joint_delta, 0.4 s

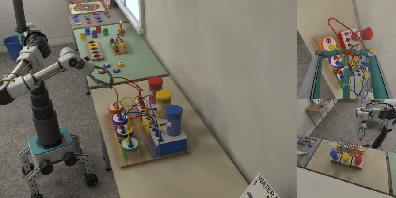R joints 108 136 -87 135 -93 64 -123, 332 -497 279, 68 -8 -73, 37 -83 43, 13, tips 0 -13 197, 13 8 199, -9 5 197. Torso joints 311. Base. Camera -207 -2068 1224, 37 76 -54, 89 -46 -3

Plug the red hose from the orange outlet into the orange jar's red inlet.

R512522308542304376439510t500523491i469480484m529484485 B500500500
